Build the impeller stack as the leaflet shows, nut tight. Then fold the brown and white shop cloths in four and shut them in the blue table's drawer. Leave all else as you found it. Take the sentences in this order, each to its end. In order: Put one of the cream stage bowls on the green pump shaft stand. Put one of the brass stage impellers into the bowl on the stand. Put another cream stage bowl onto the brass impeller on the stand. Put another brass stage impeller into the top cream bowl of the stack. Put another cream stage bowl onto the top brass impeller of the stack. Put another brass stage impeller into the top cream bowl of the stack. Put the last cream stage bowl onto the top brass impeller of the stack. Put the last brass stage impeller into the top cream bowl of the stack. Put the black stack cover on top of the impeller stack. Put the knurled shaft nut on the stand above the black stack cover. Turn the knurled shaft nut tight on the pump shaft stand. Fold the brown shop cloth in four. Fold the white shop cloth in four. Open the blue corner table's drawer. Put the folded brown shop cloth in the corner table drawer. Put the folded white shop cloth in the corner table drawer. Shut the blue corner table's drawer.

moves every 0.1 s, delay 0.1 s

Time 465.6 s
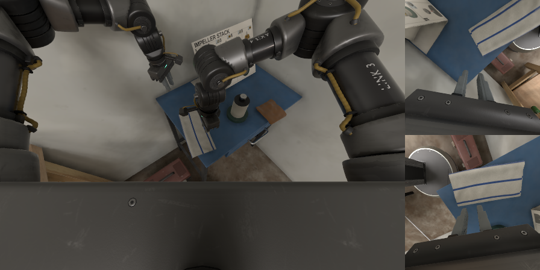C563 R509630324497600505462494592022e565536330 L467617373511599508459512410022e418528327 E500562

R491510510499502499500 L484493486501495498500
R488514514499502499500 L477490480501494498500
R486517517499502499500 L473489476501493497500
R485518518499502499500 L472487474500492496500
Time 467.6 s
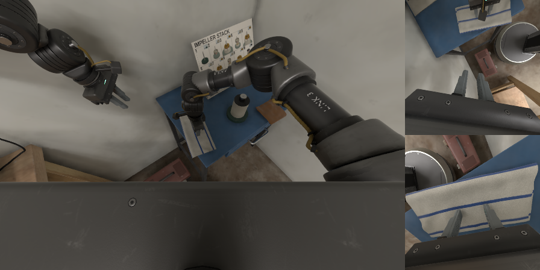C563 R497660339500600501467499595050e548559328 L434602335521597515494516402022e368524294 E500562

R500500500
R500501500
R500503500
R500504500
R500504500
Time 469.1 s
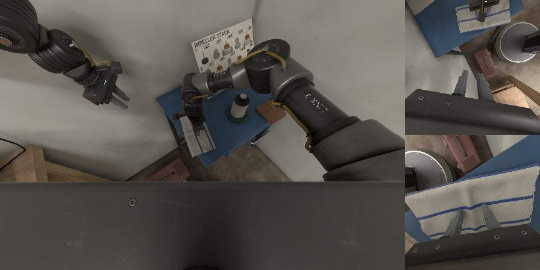C562 R497662339500600500467500595043e547560328 L434602335521597515494516402022e368524294 E500562

R501503500500500500493
hold
R501503500500500500493
hold
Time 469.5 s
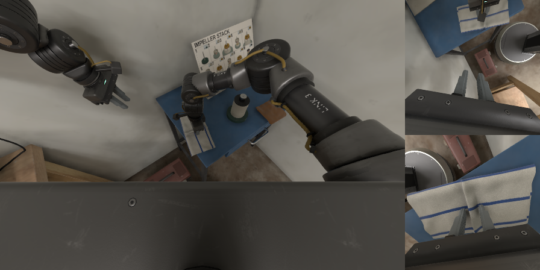C562 R497661339500600500467500595030e548560328 L434602335521597514494516402022e368524294 E500562

R500503500500500500493
hold
R500503500500500500494
hold
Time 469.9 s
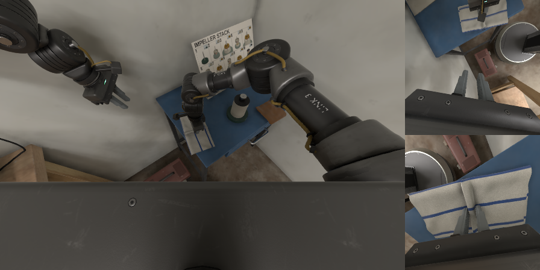C562 R497661339500600500468500595017e548560328 L434602335521597514494516402022e368524294 E500562

R501503500500500500496
hold
R500504501500500500497
hold
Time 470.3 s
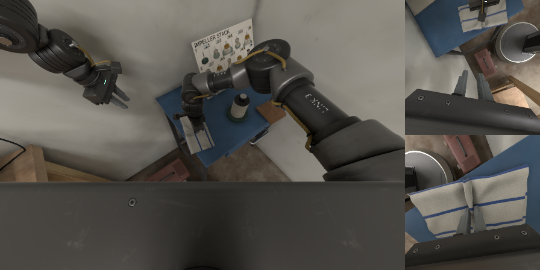C562 R497661339500600500468500595010e548560328 L434602335521597515494516402022e368524294 E500562

R501503500500500500497
hold
hold
hold
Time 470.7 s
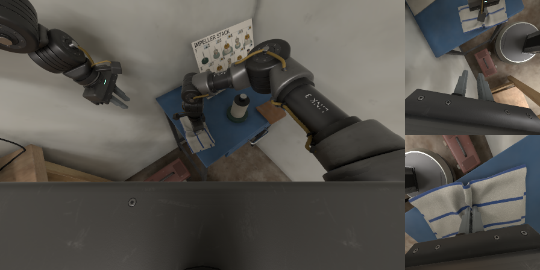C562 R497661339500600500468500595003e548560328 L434602335521597514494516402022e368524294 E500562

hold
R501503500500500500504
hold
R501504499
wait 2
R501503500
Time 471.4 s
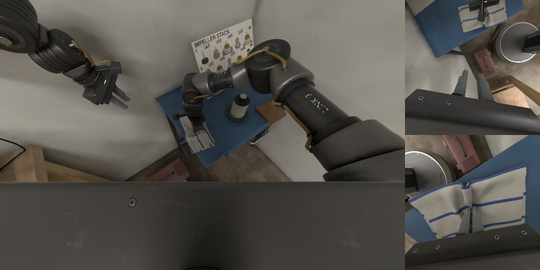C562 R497661339500600500468500595003e548560328 L434602335521597514494516402022e368524294 E500562

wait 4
R501504499
hold
hold
hold
R501501500
R501498500
R501493500
R501487499
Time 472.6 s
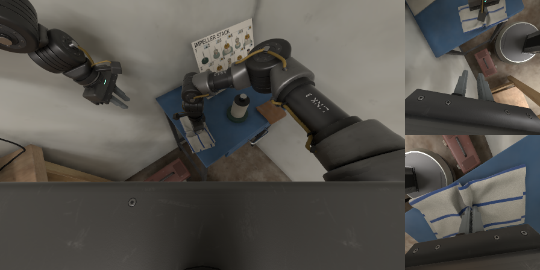C563 R497661339500600500468500595003e548560328 L434602335521597514494516402022e368524294 E500562

R500481499
R500479499
R500480500
R501483500499500499500
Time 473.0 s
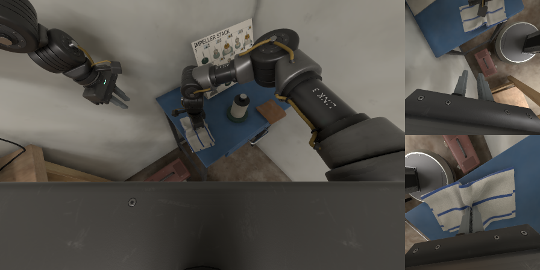C562 R497654339500600500468499595003e549555329 L434602335521597514494516402022e368524294 E500562

R501488500
R500492500
hold
R500498500
